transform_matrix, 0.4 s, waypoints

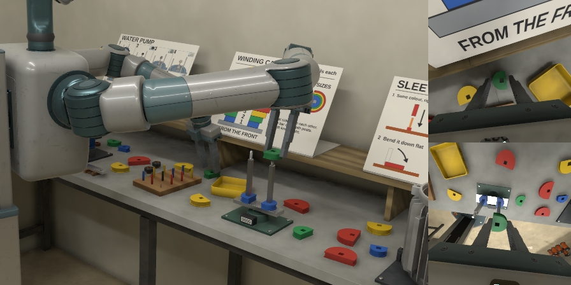R 596 -280 221, -28 -8 -96, 26 -97 0, 40. L 687 128 36, 29 3 -96, 10 -100 0, 54. Base. Camera -483 -1404 707, 58 76 -29, 80 -60 5
right matrix: 0.924 0.257 -0.283 0.596 0.245 -0.967 -0.077 -0.280 -0.293 0.002 -0.956 0.221; gripper: 0.040
left matrix: 0.953 0.098 0.287 0.687 0.093 -0.995 0.030 0.128 0.289 -0.002 -0.957 0.036; gripper: 0.054
base: 0.000 0.000 0.000

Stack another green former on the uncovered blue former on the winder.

right matrix: 0.925 0.257 -0.280 0.597 0.245 -0.966 -0.077 -0.280 -0.291 0.003 -0.957 0.184; gripper: 0.001
left matrix: 0.953 0.097 0.287 0.688 0.093 -0.995 0.030 0.128 0.288 -0.002 -0.958 0.016; gripper: 0.014
